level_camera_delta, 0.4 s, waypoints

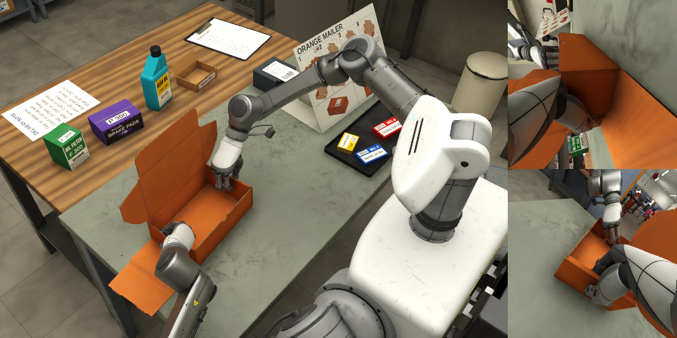R -74 1035 910, 1 100 1, -56 2 -83, 3, tips 17 40 132, 23 59 133, 7 59 134, -11 47 62. L -243 1058 725, -64 64 41, -54 0 -84, 0, tips 17 -41 134, 25 -53 135, 3 -55 134, -12 -56 131. Base. Camera 1087, 0 73 69, 100 1 0

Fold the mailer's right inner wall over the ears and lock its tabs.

R500518500502500499497t503535482i499485494m498483491r500500498 L499503499501500501500t503456474i493526486m502512493r500507497 B500500500
